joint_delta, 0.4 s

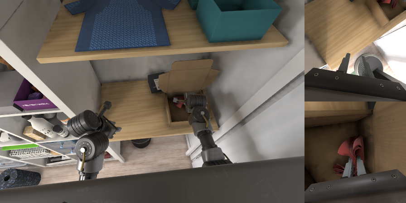R joints 7 -2 -2 88 10 -63 -100, 583 -259 72, 53 -4 -85, 85 3 52, 10. L joints -5 -5 -16 126 32 -103 -62, 414 135 189, 29 -31 -91, -73 -69 0, 32. Torso joints 941. Base. Head -6 57. Camera 140 -8 824, 53 -5 -85, -10 -99 0

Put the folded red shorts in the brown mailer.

R495498483496508482501496 B500500500 E499500
